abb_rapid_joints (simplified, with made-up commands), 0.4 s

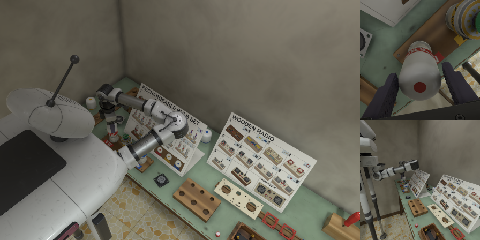R joints 27 105 -81 130 -72 87 134, 509 233 126, 0 0 -100, -50 -86 0, 61. Torso joints 627. Base. Camera -35 -539 1199, 56 37 -74, 62 -78 7
MoveAbsJ [26.7,105.3,-81.0,130.0,-72.5,87.0,134.3], v10, fine, tool0;
g_MoveTo 60.8;
Set_torso [627.4];
Set_base [0.0,0.0,0.0];

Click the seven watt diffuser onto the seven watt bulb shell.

MoveAbsJ [27.0,105.9,-79.7,129.6,-71.1,87.6,133.9], v30, fine, tool0;
Set_base [0.0,0.2,0.0];
